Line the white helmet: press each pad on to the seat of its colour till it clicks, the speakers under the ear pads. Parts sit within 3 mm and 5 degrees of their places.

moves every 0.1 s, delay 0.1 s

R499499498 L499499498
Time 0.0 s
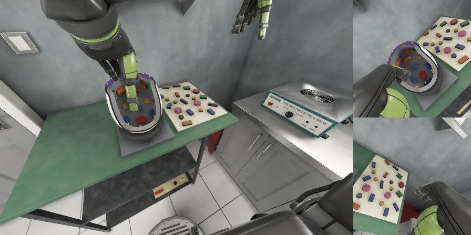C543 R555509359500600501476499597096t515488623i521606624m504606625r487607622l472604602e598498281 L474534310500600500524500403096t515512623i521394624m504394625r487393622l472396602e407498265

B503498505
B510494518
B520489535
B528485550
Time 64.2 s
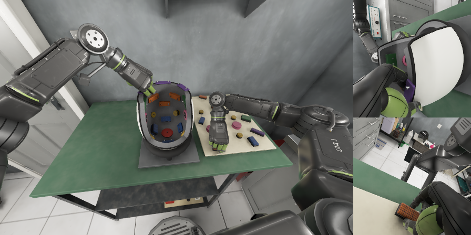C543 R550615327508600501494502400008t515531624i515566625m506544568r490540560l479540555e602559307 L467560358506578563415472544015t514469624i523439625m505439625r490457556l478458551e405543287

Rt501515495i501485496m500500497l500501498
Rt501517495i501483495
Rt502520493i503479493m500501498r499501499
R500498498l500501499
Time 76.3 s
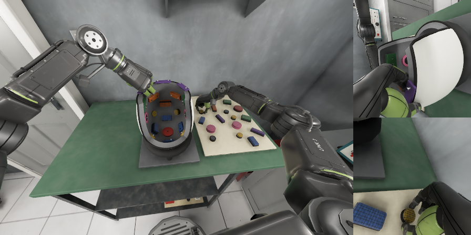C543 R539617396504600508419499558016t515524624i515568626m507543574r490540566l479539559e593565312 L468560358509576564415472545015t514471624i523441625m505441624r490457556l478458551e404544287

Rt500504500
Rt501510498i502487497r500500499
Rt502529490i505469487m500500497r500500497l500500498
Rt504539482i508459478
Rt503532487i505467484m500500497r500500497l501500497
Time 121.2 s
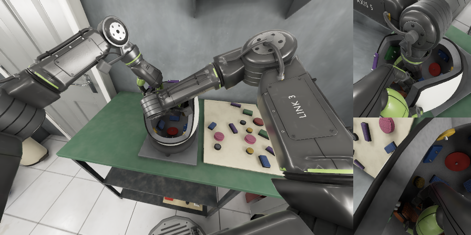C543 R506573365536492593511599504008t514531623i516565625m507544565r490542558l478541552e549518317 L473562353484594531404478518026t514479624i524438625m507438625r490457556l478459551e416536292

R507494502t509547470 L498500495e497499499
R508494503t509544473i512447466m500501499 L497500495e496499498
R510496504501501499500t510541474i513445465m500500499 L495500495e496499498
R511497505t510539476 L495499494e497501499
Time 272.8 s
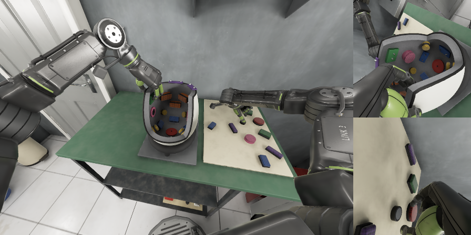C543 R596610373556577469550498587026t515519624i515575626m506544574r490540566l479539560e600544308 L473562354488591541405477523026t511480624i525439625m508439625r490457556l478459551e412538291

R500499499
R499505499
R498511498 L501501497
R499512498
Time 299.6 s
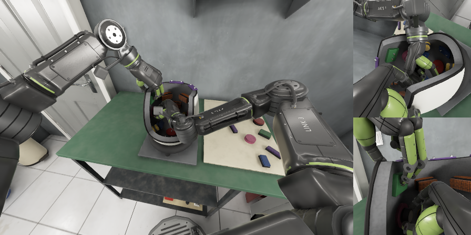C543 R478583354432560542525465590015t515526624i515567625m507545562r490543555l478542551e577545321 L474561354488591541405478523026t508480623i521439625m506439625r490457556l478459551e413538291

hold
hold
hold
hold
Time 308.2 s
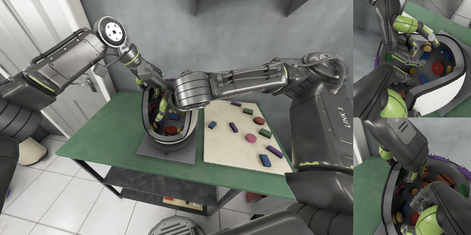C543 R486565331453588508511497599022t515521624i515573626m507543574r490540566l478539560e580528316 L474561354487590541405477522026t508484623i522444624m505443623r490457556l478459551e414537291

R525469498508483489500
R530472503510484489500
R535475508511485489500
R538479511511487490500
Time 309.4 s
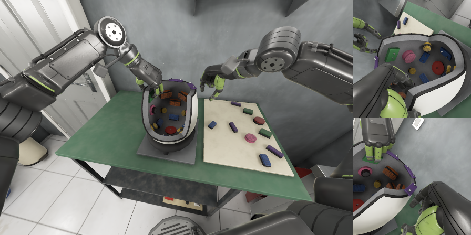C543 R530556347486598517450478584022t515521624i515573626m507543574r490540566l478539560e616537290 L473561354487590541405477522026t508484623i522444624m505443623r490457556l478459551e413537291

R527550519494485497500 Lt500501500i500499500m501500500
R525554519494486500500 Lt500502500i500498500m500498500
R523555519495488502500 Lt500503499i500496500m500496500
R520553518496491503500e500509500 Lt503504499i500486501m499485501r500501502l500501502
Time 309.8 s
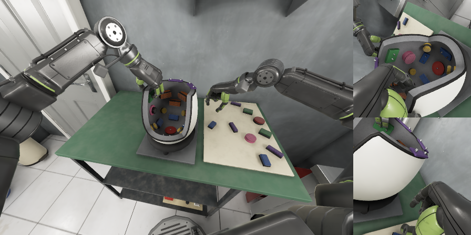C543 R542579355486599505432487572022t515521624i515573626m507543574r490540566l478539560e620546285 L474561354488591541405477523032t507489623i522442624m505442623r490457556l478459551e413537291

R516549517496493504500 Lt506500500i501484501m500484501r500501504l501503503
R512542514497496504500 Lt508496501i501487501m501487501r500503505l501502505
R509535510499499503500 Lt508493502i501493501r500501506l500501503
R506527506500500502500 L498499498t506492502m501497501l500500502
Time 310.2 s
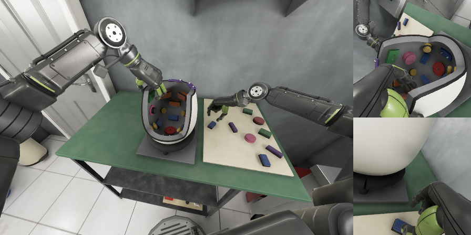C543 R548600362480598497427487567022t515521624i515573626m507543574r490540566l478539560e619551286 L474561354488591540405477523049t513490623i523426625m506426625r490460560l479461555e413538291

R502519501 Lt505492501i501498500r500500504l500500502
R500510499 Lt503492501l501501502
R500503499 Lt503491500r500500502l501500502
Lt502491500l501500502
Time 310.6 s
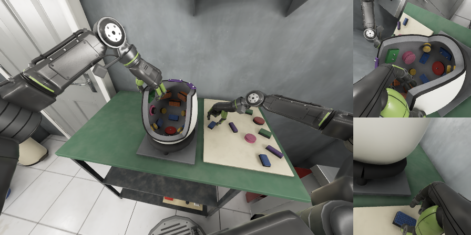C543 R549608364479598497427486567022t515521624i515573626m507543574r490540566l478539560e619553287 L473561354488591541405477523048t517487625i524424625m506424625r490460565l479462558e413538291

Lt502491499r500500501
R499498498 Lt501491499
hold
hold
R500504499 L502495496t500491499
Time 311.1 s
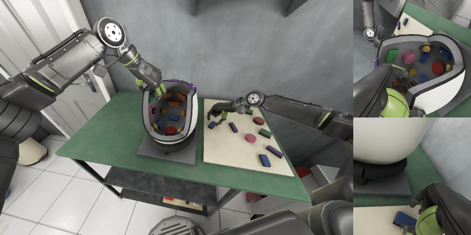C543 R549608364479598497427486567022t515521624i515573626m507543574r490540566l478539560e619553287 L473561354488591541405477523047t517486625i524424625m506424625r490460566l479461559e413538291

R499510499500499500500 L503490494t500491498
R499512498 L504484492
R499510498t500502500i500498500 L504479489t499492498
R500507498t500507499i500493499m500500499r500500499l501500499 L504474488
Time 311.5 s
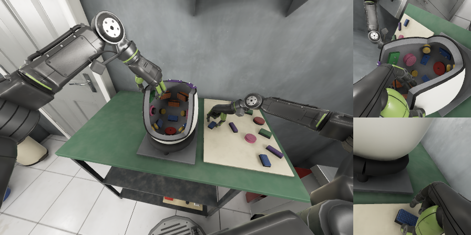C543 R549612364479598497426486566022t515521624i515573626m507543574r490540566l478539560e619554288 L474557353488591540405477523044t517483624i524424625m506424625r490460566l479461559e413536291

R500505498t500505500i500495500m499500500l501500500 L502471489t498496499
Rt500504500i500495500 L498472492t498498500
Rt500503500i500497500 L493476494t499503501
Rt501511498i502488497l500500499 L485480493t500505501e496488494
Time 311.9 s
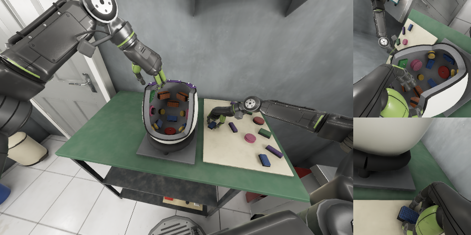C543 R549615364478598497426486566014t515526624i515568626m506543574r490540566l479539560e618555288 L474546349488591541405477523039t515477623i524424625m506424625r490460566l479461559e414530290

Rt503531488i505469487m501500498r500500497l500500498 L478484491
R498495499t506544477i508457475m501500497l501500497 L471489487
R499491499t505540480i507462479r500500497 L466495485
R499487499t505537483i507463482m500500497r500500497l501501497 L465501485
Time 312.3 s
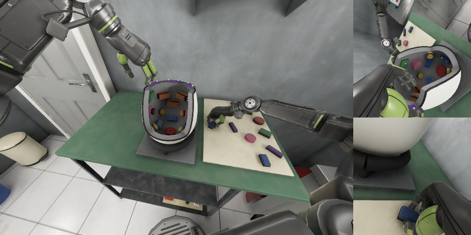C543 R549614364479598497426486566010t515529624i516565625m507543572r490540564l479539558e618555288 L466539345488591541405478523043t515482624i524424625m506424625r490460566l479461559e409527286

R499485499t504532486i506466485m500500497 L468504485
R499489499t503527489i505471488m500500497r500500497l500500498 L473506487e479507487
Rt502521493i504478492m500500497r500500497l500500498 L479507490e484505490
R500498498t501515496i502484495m500500497l500500498 L488504494
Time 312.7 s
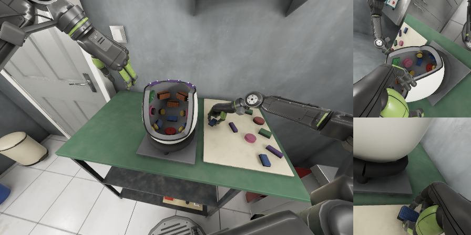C543 R549609364479598497426486566010t515529624i515565625m507543568r490540561l479540555e619554288 L452541340488591541405478523043t515482624i524424625m506424625r490460566l479461559e398530281

Rt501511497i501488497m500500497r500501497l500501498 L496501497
Rt501509498i501490498m500500497l500501498
Rt501509498i501491498m500501498
Rt501511497i501489497r500501499l500501499
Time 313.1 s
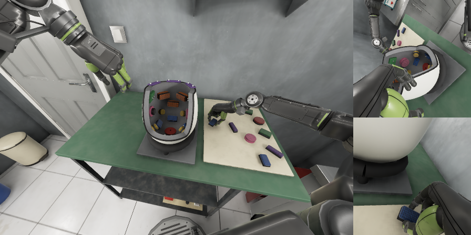C543 R549609364479598497426486566012t515528624i516566625m507543565r490541557l479540552e619554288 L449543338488591541405477523043t515482624i524424625m506424625r490460566l479461559e395532279

Rm500501499
R498498499t501512497i502488497m500501499r499502499
R497498499t501515496i502486496 L498499499
Rt501517495i502484495
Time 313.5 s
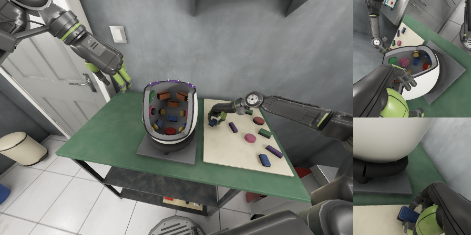C543 R549609364479598497426486566012t515527624i515565625m507544563r490542556l478541551e619554288 L449542338488591541405477523043t515482624i524424625m506424625r490460566l479461559e395532279

hold
Rt502516495
hold
R499493499
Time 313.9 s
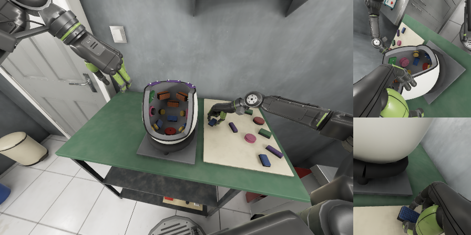C543 R549609364479598497426486566012t515528624i515565625m507545563r490543556l478541551e619554288 L449542338488591541405477523043t515482624i524424625m506424625r490460566l479461559e395532279

R498482499500501501500
R495470499498502503500t502517495i503483495
R491461499495503506500t501518494i503482494e498491503 Le501501501
R486452499493503509500e497489504
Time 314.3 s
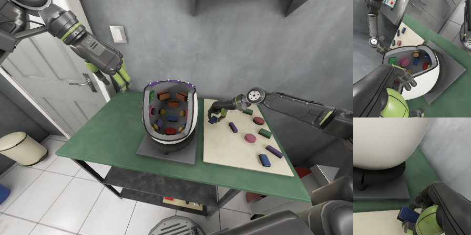C543 R548602364476597496428485567012t515528624i515565625m507545563r490543556l478541551e619553287 L449542338488591541405477523043t515482624i524424625m506424625r490460566l479461559e395532279

R483445499491504511500e495490507
R482443499490504512500t502519494i503481494e493491510
R480442498490504512500t502521493i503479493e491489512
R478445497490503511500t503522493i504479492e491487511
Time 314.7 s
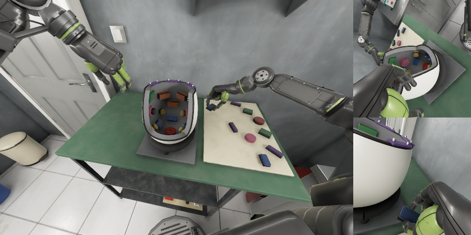C543 R541579363461591486434483573012t515528624i515565625m507545563r490543556l478541551e617548290 L449542339488591540405477523043t515482624i524424625m506424625r490460566l479461559e395532279

R478449496489503510500
R477455495490503509500t502522493 L499499498
R477464494491502507500i503479493
R476470493490501504500t502524492i502478492
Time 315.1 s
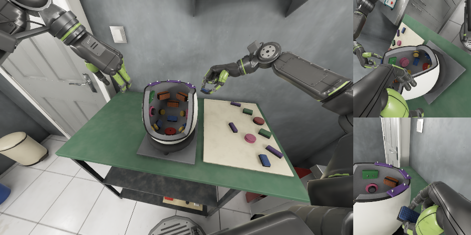C543 R531557362447581474440486579012t515528624i516565625m507545563r490543556l478541551e613543295 L449543338488591541405477523043t515482624i524424625m506424625r490460566l479461559e395532279

R472473491489500502500
R466478488488500500500
R461486486487500497500t503522493i504480493e477482517
R459496484486501493500t502521494i503481494e474480517
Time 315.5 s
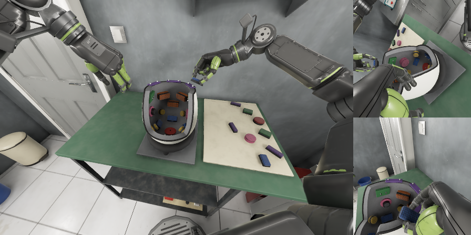C543 R519545358444573462441497581012t515528624i515565625m507545563r490543556l478541551e606538301 L449543338488591541405477523043t515482624i524424625m506424625r490460566l479461559e395532279

R458506483486502488500t502520494i503482494e470481518
R460516482486503485500t502519494e467481518
R465523482486505483500t502518495i503483495
R471529483487507481500t502517495i503484495
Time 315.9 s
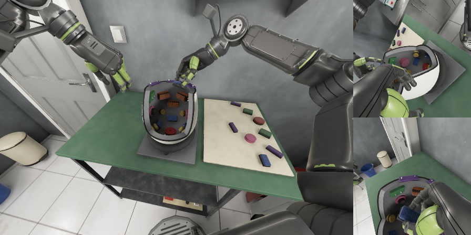C543 R501548350454572447445524580012t515528624i515565625m507545563r490543556l478541551e594529309 L449542338488591541405477523043t515482624i524424625m506424625r490460566l479461559e396532279

R476534484488508479500t502516495
R481539484490510478500i502485495
R484544484492512477500t502517495i502484495e466489509
R489545485493512478500t502520494i502481494e467491507
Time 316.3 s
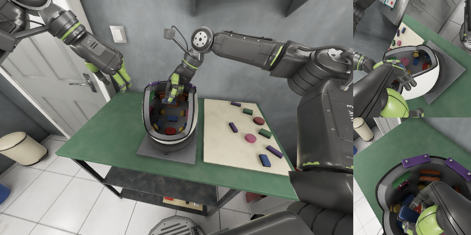C543 R491563343469573439468553579012t515528624i516565625m507545563r490543556l478541551e581524314 L449542338488591541405477523043t515482624i524424625m506424625r490460566l479461559e396532279

R494544486495511482500t503523493i504478493e473497507
R500540487496510487500i504478492
R505534489496510492500t503522493i504479492
R507525490496509496500t502519494i501480493
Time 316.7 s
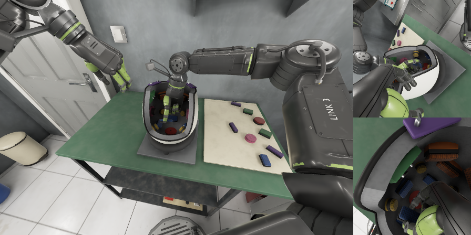C543 R489583338479574436498565576012t515528624i517565625m507545563r490543556l478541551e570522317 L449542338488591541405478523043t515482624i524424625m506424625r490460566l479461559e396532279

R505518491497506499500t502518494i501482494
R503510493498503500500t503519494
R501503496t503518495i503483495
Ri503484495
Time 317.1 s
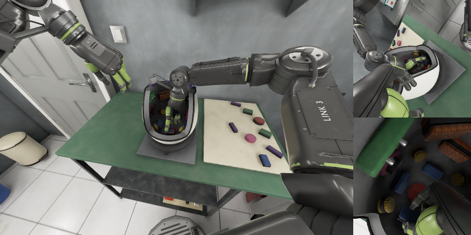C543 R490592334475572435508569572012t515528624i515565625m507545563r490543556l478541551e571525318 L449543338488591541405477523043t515482624i524424625m506424625r490460566l479461559e396532279

hold
Rt501516495i502485495
hold
hold
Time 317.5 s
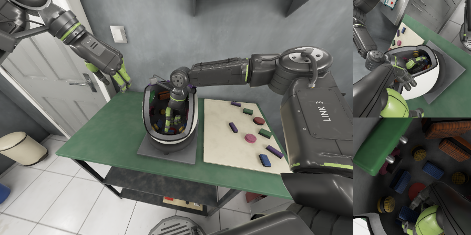C543 R490592334475572435508569572012t516528624i516565625m507545563r490543556l478541551e571525318 L449543338488591541405477523043t515482624i524424625m506424625r490460566l479461559e396532279

R502499499t501518495i502483495
Rt502522493i504479493
Rt502523492i504478492
Rt502522493
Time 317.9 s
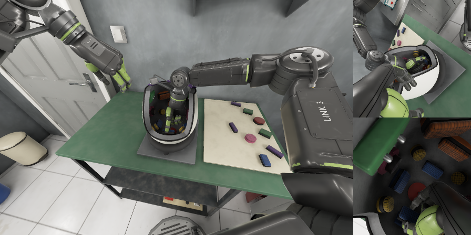C543 R491592334475571435508569572012t516528624i515565625m507545563r490543556l478541551e571525318 L449543338488591541405477523043t515482624i524424625m506424625r490460566l479461559e396532279

Ri503479493
hold
R500500498499501500500
R500500496
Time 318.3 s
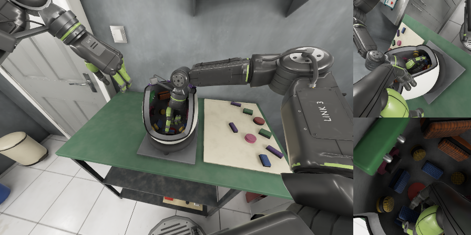C543 R491592334475572435508569572012t515528624i517565625m507545563r490543556l478541551e571525318 L449543338488591541405477523043t515482624i524424625m506424625r490460566l479461559e396532279

R500501496t503520493i501480493
R500501496
R500501496
R500501496t502519494i502482494
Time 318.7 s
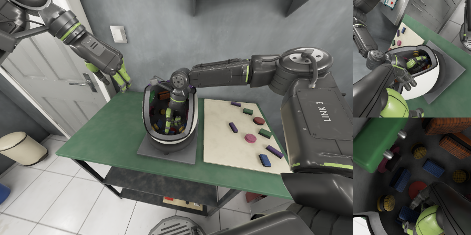C543 R490593333474571434508569572012t515528624i515565625m507545563r490543556l478541551e571525318 L449543338488591541405477523043t515482624i524424625m506424625r490460566l479461559e396532279

R500502495t502518495
R500503495i503483495
R501501496
R501501496
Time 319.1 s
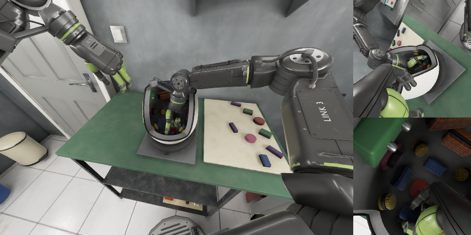C543 R490594332474571434508569572012t516528624i515565625m507545563r490543556l478541551e572526318 L449543338488591541405477523043t515482624i524424625m506424625r490460566l479461559e396532279

hold
Rt501520494i503480494
Rt502526491i504475490
R500501495t505541479i508460478m500500501r500500501
R500501494t506550470i510452468
R500500493i511452468
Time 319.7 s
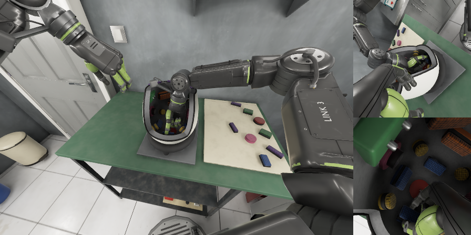C543 R490594331474571435508569572010t516529623i515565625m507545563r490543556l478541551e572525318 L449543338488591541405478523043t515482624i524424625m506424625r490460566l479461559e396532278

R500501492i511450467r500501499e497498500
R500502492t506545472i512447466m500500499e497498500
R500503492t506542474i512445465e498499500
R500505492
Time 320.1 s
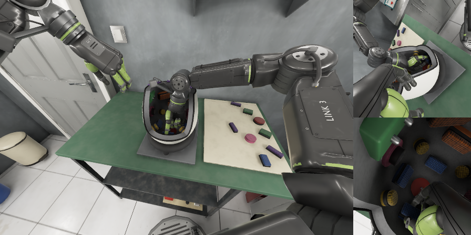C543 R490593330474571435508569572007t516536622i515572624m507545563r490543556l478541551e572524317 L449542338488591541405477523043t515482624i524424625m506424625r490460566l479461559e396532279

R500506491t505539476i512442464
hold
R500506492
hold
hold
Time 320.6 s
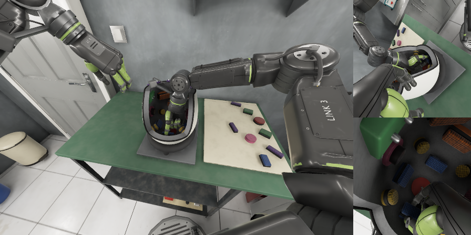C543 R490593330474572435508568573007t516537621i515572624m507545563r490543556l478541551e572523317 L449542338488591541405477523043t515482624i524424625m506424625r490460566l479461559e396532279

R500507491
R500508490
R500509490t507541473i512444468
R500509489
hold
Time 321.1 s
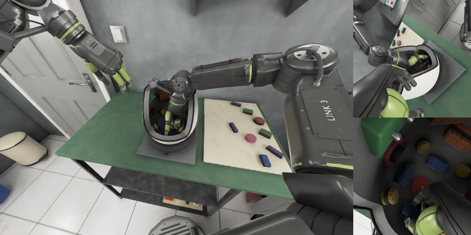C543 R490593329473572436508568573007t516537621i515572624m507545563r490543556l478541551e572524317 L449542338488591541405477523043t515482624i524424625m506424625r490460566l479461559e396532279

hold
R500509491
hold
R500508492t504532483i509454481
R500503496499500500500t501512496i502483497
R501498500500500500500t500499500i500501500
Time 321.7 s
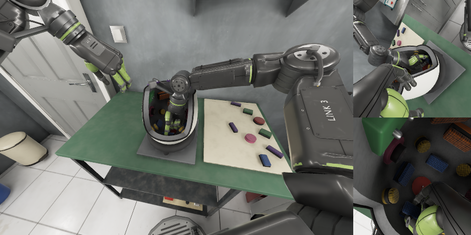C543 R490593329473572436508568573006t516538621i514574624m507545563r490543556l478541551e572524317 L449542338488591541405477523043t515482624i524424625m506424625r490460566l479461559e396532279

R501499501t500499500i500502500
R500501501
R500503503
R501503505t501503499
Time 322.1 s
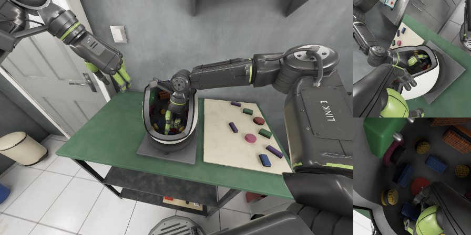C543 R490593330473572436508568573011t516534622i514575624m507545563r490543556l478541551e572524317 L449542338488591541405477523043t515482624i524424625m506424625r490460566l479461559e396532279

R501498508t501505498i500497499
R501494510501499500500t501507497i500494499
R500491508504494502500t501510497i500494500
R499490505506487503500t501511496
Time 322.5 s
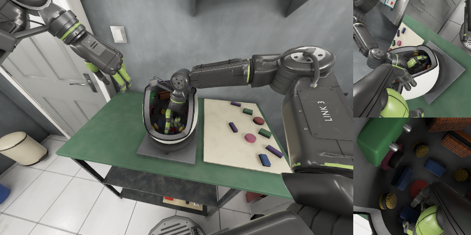C543 R490593333474572435507568573014t515529622i514572623m507545563r490543556l478541551e572525318 L449542339488591541405477523043t515482624i524424625m506424625r490460566l479461559e396532279

R498489500508480504500t501510496
R497488495509475506500t500497500m500499502r500499502l500499502e502499499
R497487493510471507500t499487504i500501501m500499506r500498503l500499503e505501499
R498487491511470508500t499485505i500502501r500498507e507503499
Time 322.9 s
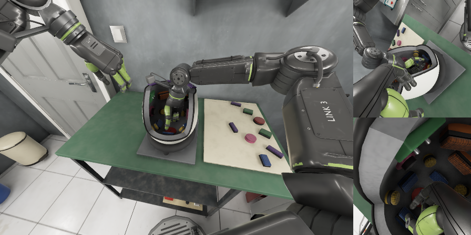C543 R489589333487578438481559578002t517540619i515569624m507545563r490543556l478541551e573524317 L449543338488591540405477523043t515482624i524424625m506424625r490460566l479461559e396532279

R500488490511469508500t499489504m499500506r500500504l501499505e509504499
R501488490511469508500t499492502i500503501m499500506r500499503e510506499
R502489490511469509500r500500502l500500503e512507498
R504490489511470509500m500500502r500500502l500500502
